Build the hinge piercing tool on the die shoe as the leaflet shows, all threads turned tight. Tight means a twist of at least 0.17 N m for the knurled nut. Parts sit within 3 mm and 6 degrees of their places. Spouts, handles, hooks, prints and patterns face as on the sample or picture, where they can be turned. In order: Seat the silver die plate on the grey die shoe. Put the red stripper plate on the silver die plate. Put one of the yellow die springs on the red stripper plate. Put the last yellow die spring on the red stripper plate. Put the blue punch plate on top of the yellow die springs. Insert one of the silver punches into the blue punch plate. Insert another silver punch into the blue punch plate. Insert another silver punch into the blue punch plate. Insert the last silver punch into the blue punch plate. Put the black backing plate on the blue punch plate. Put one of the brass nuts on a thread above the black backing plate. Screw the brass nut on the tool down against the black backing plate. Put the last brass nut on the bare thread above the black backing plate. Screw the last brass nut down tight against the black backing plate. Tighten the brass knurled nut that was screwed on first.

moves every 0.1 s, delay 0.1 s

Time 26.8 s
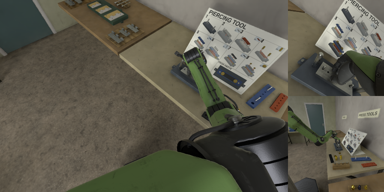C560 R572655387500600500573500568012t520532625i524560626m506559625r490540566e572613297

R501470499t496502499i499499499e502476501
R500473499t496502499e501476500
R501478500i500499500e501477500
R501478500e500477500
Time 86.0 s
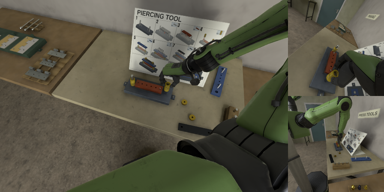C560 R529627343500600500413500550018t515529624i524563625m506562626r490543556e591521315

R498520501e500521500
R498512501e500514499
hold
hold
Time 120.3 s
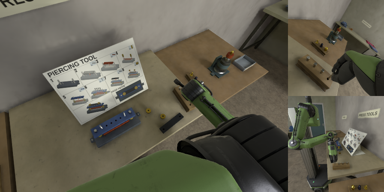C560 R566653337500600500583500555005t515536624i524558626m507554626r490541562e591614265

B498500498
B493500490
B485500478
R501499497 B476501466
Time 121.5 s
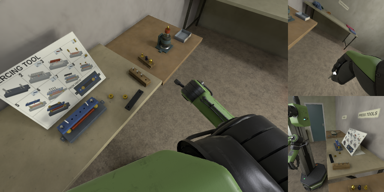C560 R566654337500600500583500555005t515536624i524558626m507554626r490541562e591614264

B445504423
B448504428
B452503435
B458503443
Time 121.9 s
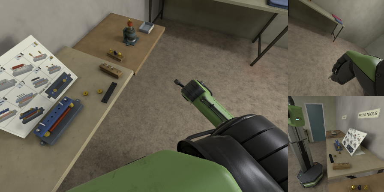C560 R566654337500600500583500555005t515536624i524558626m507554626r490541562e589614269

B465502452
B472502463
B480501475
R499500502 B489501486
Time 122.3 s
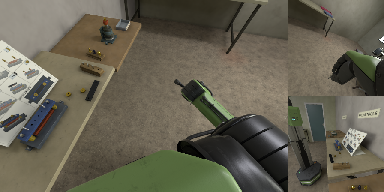C559 R566653337500600500583500555005t515536624i524558626m507554626r490541562e591614265

R498500503 B496501497
B500501505
B501501514
B500501523
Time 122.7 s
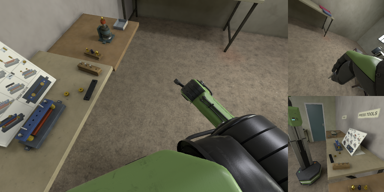C560 R566653337500600500583500555005t515536624i524558626m507554626r490541562e591614264

B500501531
B500501539
R499500500 B500501547
B499501555
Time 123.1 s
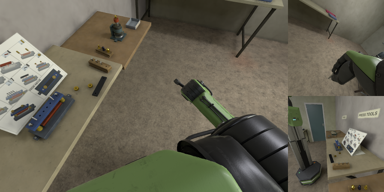C559 R566653337500600500583500555005t515536624i524558626m507554626r490541562e591614264

B499501561
R499499500 B499501567
B499501572
B499501576
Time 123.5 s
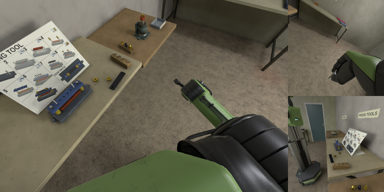C560 R566653337500600500583500555005t515536624i524558626m507554626r490541562e592614263

R499500500500500500500 B499501579
B499501582
B499501584
B499501585
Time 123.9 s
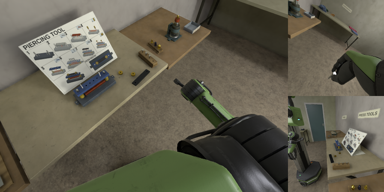C560 R566653337500600500583500555005t515536624i524558626m507554626r490541562e590614265

B498501585
B498501585
B498501583
B499501580
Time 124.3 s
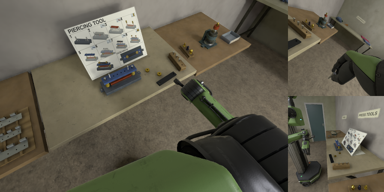C560 R566653337500600500583500555005t515536624i524558626m507554626r490541562e590614265

B499501576
B499501572
R500500500 B498501567
B498501561
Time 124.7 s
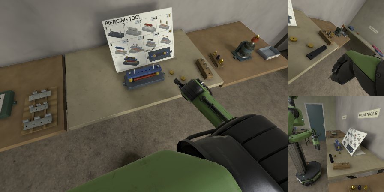C560 R566653337500600500583500555005t515536624i524558626m507554626r490541562e591614265

B499502555
B499502548
R500500500 B499502540
B499502532
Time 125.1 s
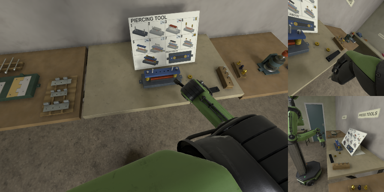C560 R566653337500600500583500555005t515536624i524558626m507554626r490541562e591614264

B499502525
B499502516
R501500499
hold
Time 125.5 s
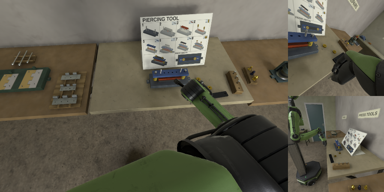C560 R566653337500600500583500555005t515536624i524558626m507554626r490541562e591614265

hold
hold
hold
R499499502501498500500 B500500500
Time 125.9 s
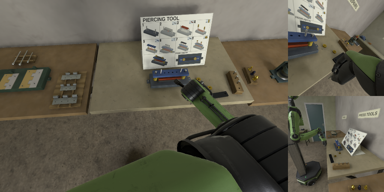C560 R566653337500600500583500555005t515536624i524558626m507554626r490541562e591614265

R498497505502495500500
R497495508503491500500
R497494510505488500500
R497493512507486500500
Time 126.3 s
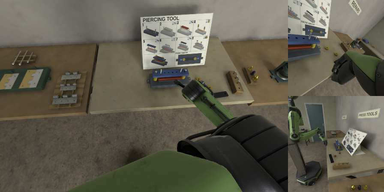C560 R565652340500600503578498563005t515536624i524558626m507554626r490541562e592613265

R498493512509485500500
R500492511509485500500
R501491509509485500500
R502491508508484500500
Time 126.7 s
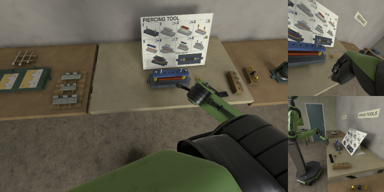C560 R565649345499599516563489577005t515536624i524558626m507554626r490541562e600606264

R502491508507483499500
R502490508505483499500
R501490509504483499500
R499491511502482499500
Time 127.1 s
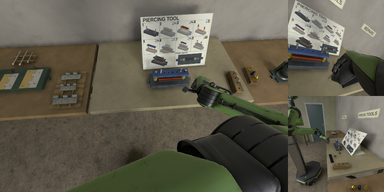C560 R566645349495597524542480589005t515536624i524558626m507554626r490541562e612588267

R497492512500482499500
R496491514498482498500
R494491518497483498500
R491490523496483497500
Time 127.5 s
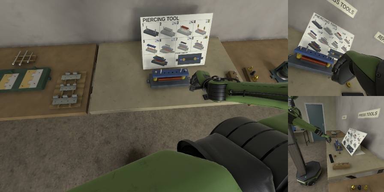C560 R564641354491597521516480597005t515536624i524558626m507554626r490541562e617563282

R488490527495483497500
R485488533494483496500
R482486538493484495500
R481484543493485495500
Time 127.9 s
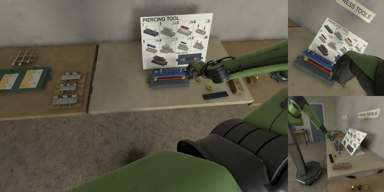C560 R558636368492599510488489599005t515536624i524558626m507554626r490541562e600533310

R481482544494486495500
R485481538495489496500
R489483529496491497500
R494488519497494498500
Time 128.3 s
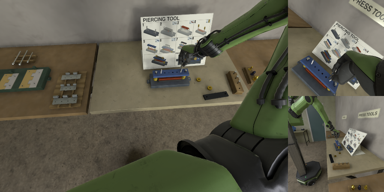C560 R552629384497600501471499596005t515536624i524558626m507554626r490541562e582522322

R497492511498496499500
hold
hold
hold
